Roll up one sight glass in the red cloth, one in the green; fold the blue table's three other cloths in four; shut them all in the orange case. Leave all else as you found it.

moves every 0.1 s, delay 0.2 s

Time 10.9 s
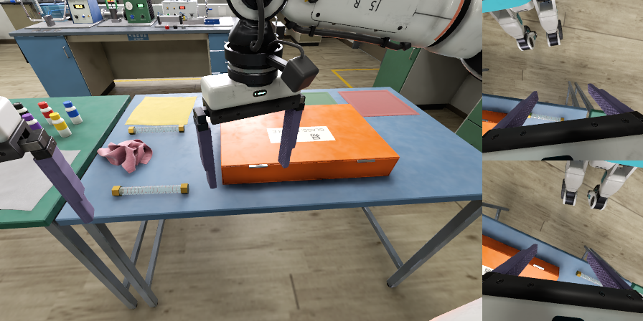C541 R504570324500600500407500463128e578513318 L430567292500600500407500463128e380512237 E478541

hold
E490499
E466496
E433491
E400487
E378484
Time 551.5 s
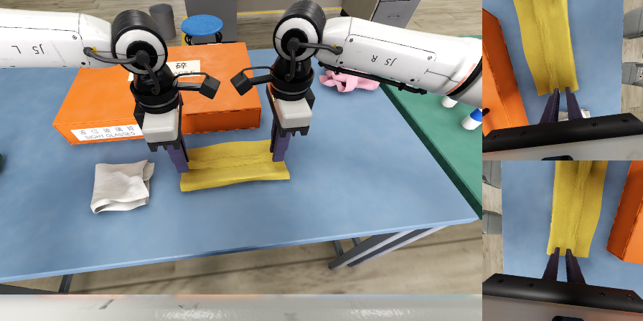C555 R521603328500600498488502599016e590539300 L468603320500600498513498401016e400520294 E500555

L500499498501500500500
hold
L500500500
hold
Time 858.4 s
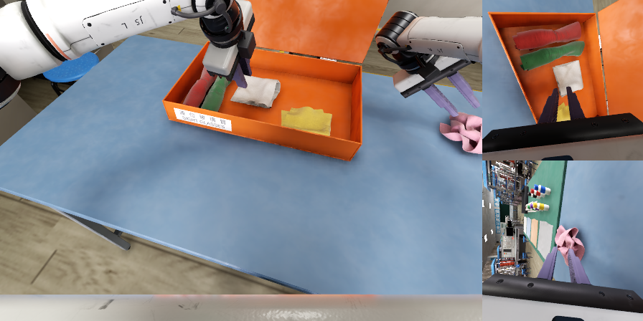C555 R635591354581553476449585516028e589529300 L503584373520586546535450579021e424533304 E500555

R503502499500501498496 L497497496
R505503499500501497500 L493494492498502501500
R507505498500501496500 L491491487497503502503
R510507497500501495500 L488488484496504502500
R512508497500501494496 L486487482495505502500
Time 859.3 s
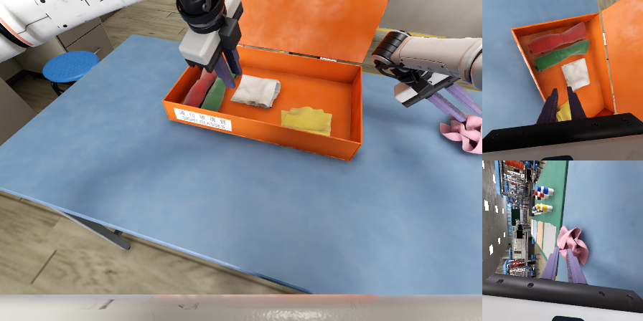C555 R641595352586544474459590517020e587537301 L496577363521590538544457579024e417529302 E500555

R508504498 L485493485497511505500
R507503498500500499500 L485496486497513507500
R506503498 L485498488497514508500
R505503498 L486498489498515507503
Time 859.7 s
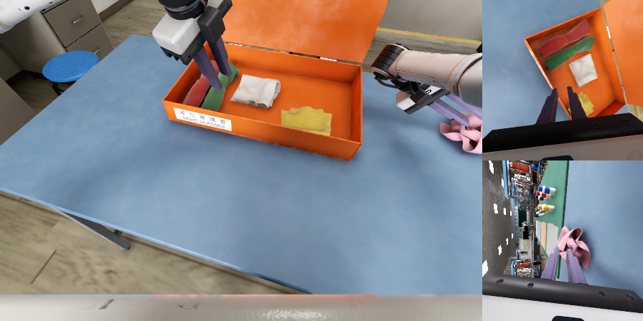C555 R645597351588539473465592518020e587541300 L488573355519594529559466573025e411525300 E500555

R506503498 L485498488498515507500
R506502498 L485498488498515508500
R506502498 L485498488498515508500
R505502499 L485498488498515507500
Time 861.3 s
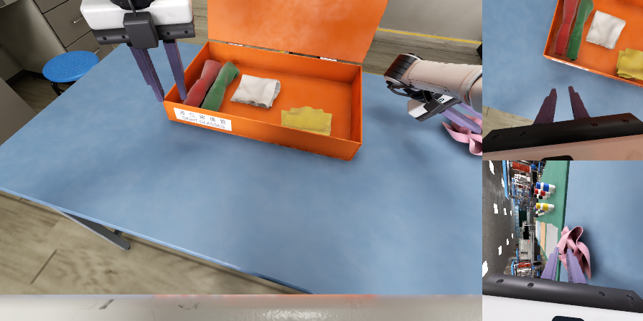C555 R653601349588539473465592517019e591543299 L467570339499599513599499514031e404521296 E500555

hold
hold
R500499501
R501498501
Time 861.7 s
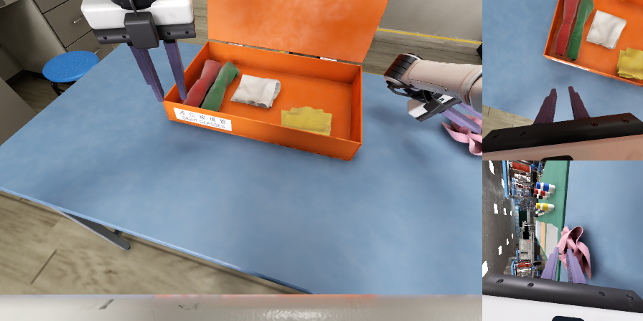C555 R653601349588539473465592518019e591543299 L467570339498599513599500514031e404520296 E500555

hold
R503499500
R505499499
R506499498
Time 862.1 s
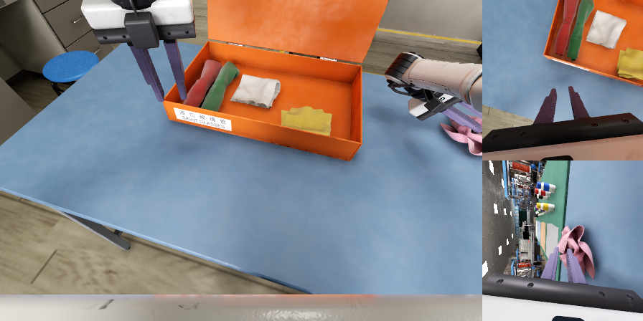C555 R653600349588539473465592518020e590543299 L467570339498599513599500514031e404520296 E500555

R506500498
R506500498
R506500499
R504500499
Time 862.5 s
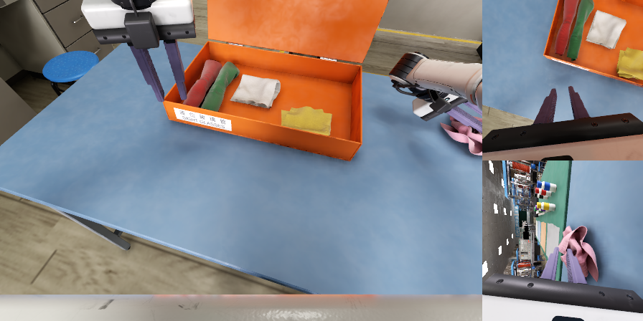C555 R656600348588539473465592518020e592542298 L467570339498599513599500514031e404520296 E500555

R503500499
hold
hold
hold
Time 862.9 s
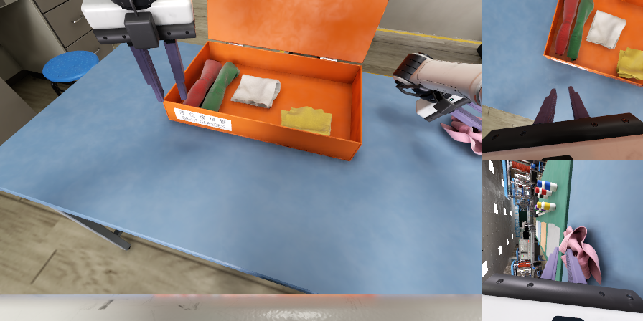C555 R658600348588539473465592518020e593542298 L467570339498599513599500514031e404520296 E500555

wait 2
R499501499
R499501498
R500500497
R501501497
R502502498
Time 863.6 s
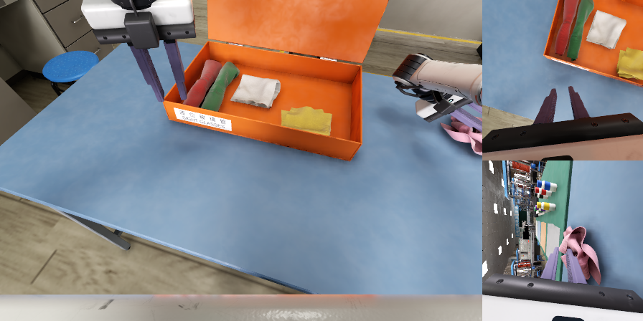C555 R657600347588539473465592517020e593542298 L467570339498599513599500514031e404520296 E500555

R503502498
R504502498
R505502498
R505502498
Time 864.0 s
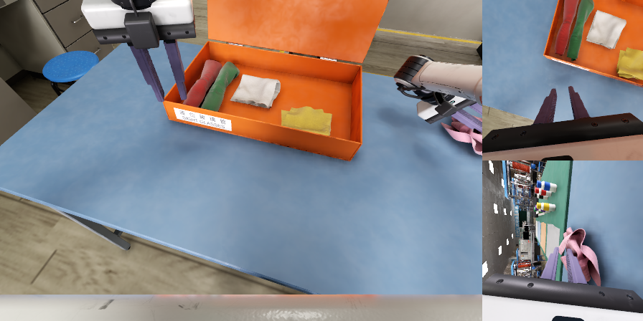C555 R658601346588539473465592518020e595542297 L467570339498599513599500514031e404520296 E500555

R504502498
R503501499
hold
hold
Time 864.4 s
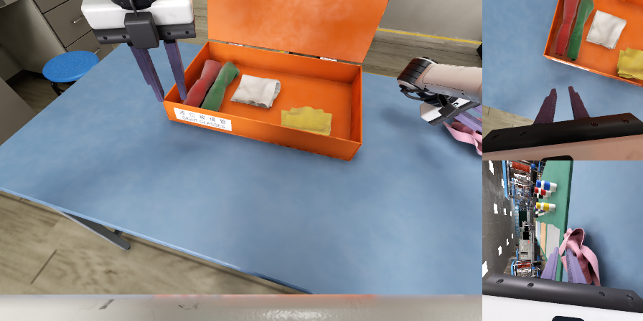C555 R660601345588539473465592518020e596542297 L467570339498599513599500514031e404520296 E500555

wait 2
R501501499
R502501499e503504498
R503501499e504505497
R503500499e504503497
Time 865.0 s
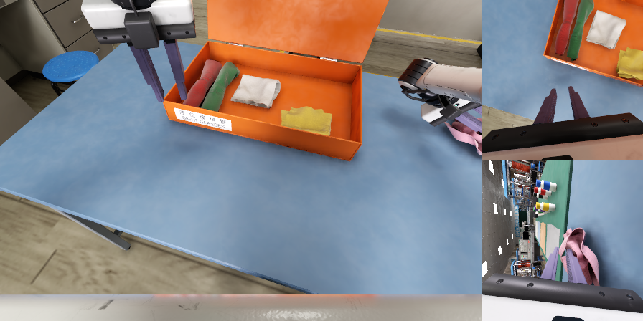C555 R661602345588539473465592518019e596542296 L467570339498599513599500514031e404520296 E500555

R502500499
hold
hold
hold
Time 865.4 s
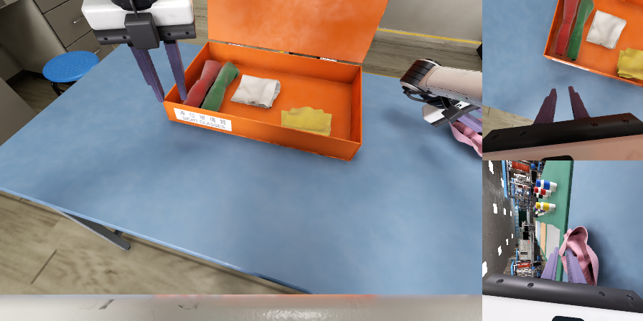C555 R662602345588539473465592518020e597544295 L467570339498599513599500514031e404521296 E500555

hold
hold
R500500500500500500480
hold
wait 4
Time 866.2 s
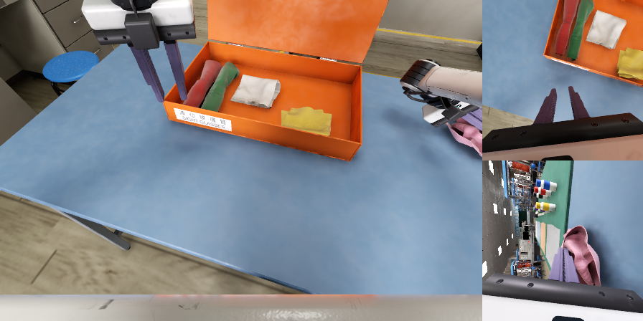C555 R662602345588539473465592517002e597544295 L467570339498599513599500514031e404521296 E500555

hold
hold
R499498500
R499496500500500501500 L499500499501502500500
R499493500501500502500 L498500497502503500500
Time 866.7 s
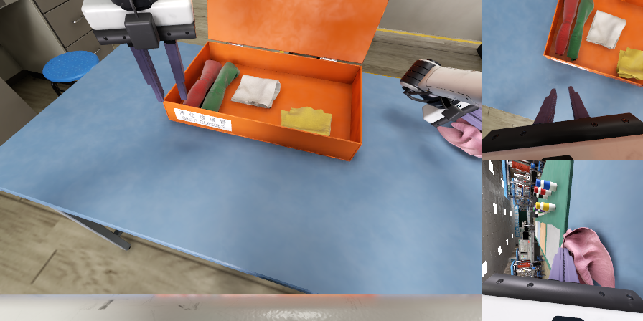C555 R662602345588539473465592517002e597544295 L467570339498599513599500514031e404521296 E500555

R499490500501500502500 L497500496502504500500
R498488501501500502500 L497500495502506500500
R497486501501500503500 L496501495502507500500
R497484501501500504500 L496501494503507500500
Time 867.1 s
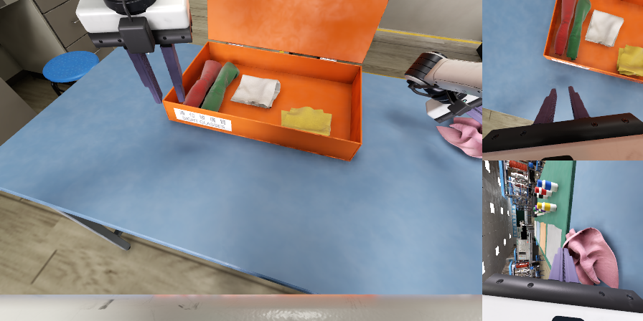C555 R661598345587541474462591518002e600540294 L466570338499599516600500509031e402521295 E500555

R496484500501500504500 L496501494503507500500
R494483500502499504500 L495501494503508500500
R492480499504499504500 L495501494504509499500
R490476498505498506500 L495501494504510499500e483500488
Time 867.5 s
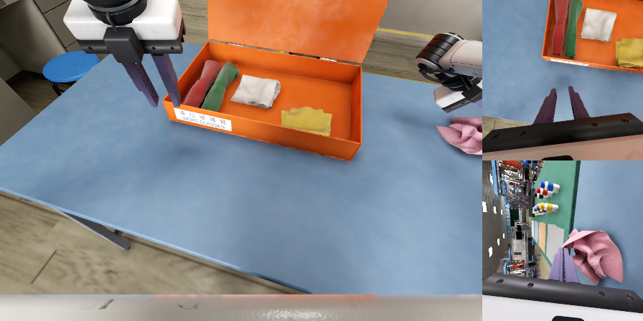C555 R660592345585547475457588520002e604534293 L465570335501598520600500498031e398522293 E500555

R487475498505497507500 L495501493504511499500
R486474498505496507500 L495501493505512499500
R486474498506496507500 L495501494505512498500
R486473498506497507500 L495501493505512498500
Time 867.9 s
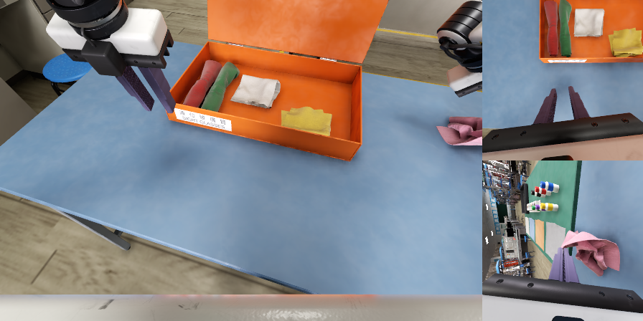C555 R654580345581557484447581525002e613522284 L462571332507596527598499479031e389523286 E500555

R485473498506497507500 L495501493505512499503
R485474498505496507500 L495501494505512499500
R485474498505496507500 L495501494505512498500
R483473496506497507500 L496501493505511497500
